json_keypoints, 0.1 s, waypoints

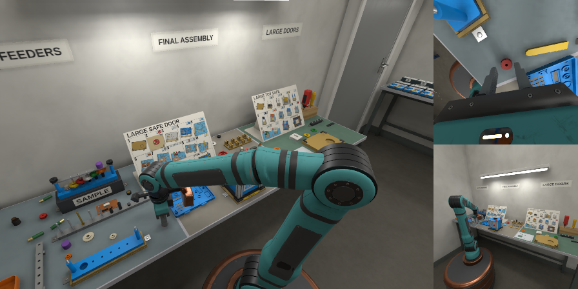R 434 161 42, 0 0 -100, 89 -45 0, 36. Base. Camera -91 412 771, 57 -60 -56, -72 -69 1
{"arm": {"points": [434.4, 161.3, 162.1, 408.7, 174.1, 42.2, 459.1, 148.8, 42.0]}, "base": [0.0, 0.0, 0.000]}

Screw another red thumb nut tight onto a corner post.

{"arm": {"points": [435.7, 161.9, 135.5, 410.8, 174.8, 15.5, 460.8, 148.9, 15.5]}, "base": [0.2, 0.1, 0.000]}
